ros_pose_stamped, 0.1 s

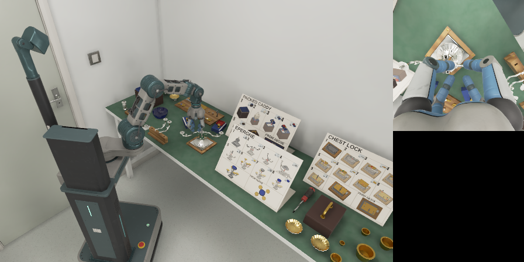R 367 -467 939, 0 -1 -100, 61 79 -1, 33, tips 0 -25 157, 28 0 157, 0 27 157, -26 0 157. Base. Camera -1013 -677 2001, 78 12 -62, 15 -99 0
pose: {position: {x: 0.3671, y: -0.4673, z: 0.9387}, orientation: {x: 0.321, y: 0.947, z: -0.003, w: 0.002}}
gripper: {position: 0.0331}
thumb: {thumb_x: 0.0000, thumb_y: -0.0247, thumb_z: 0.1575}
index: {index_x: 0.0277, index_y: 0.0000, index_z: 0.1570}
middle: {middle_x: 0.0000, middle_y: 0.0274, middle_z: 0.1571}
ring: {ring_x: -0.0255, ring_y: 0.0000, ring_z: 0.1573}
base: {forward: 0.0000, left: 0.0000, turn_left: 0.000}

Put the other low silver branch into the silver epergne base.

pose: {position: {x: 0.3671, y: -0.4671, z: 0.9385}, orientation: {x: 0.321, y: 0.947, z: -0.003, w: 0.002}}
gripper: {position: 0.0252}
thumb: {thumb_x: 0.0000, thumb_y: -0.0197, thumb_z: 0.1575}
index: {index_x: 0.0238, index_y: 0.0000, index_z: 0.1570}
middle: {middle_x: 0.0000, middle_y: 0.0234, middle_z: 0.1571}
ring: {ring_x: -0.0206, ring_y: 0.0000, ring_z: 0.1573}
base: {forward: 0.0002, left: 0.0000, turn_left: 0.000}
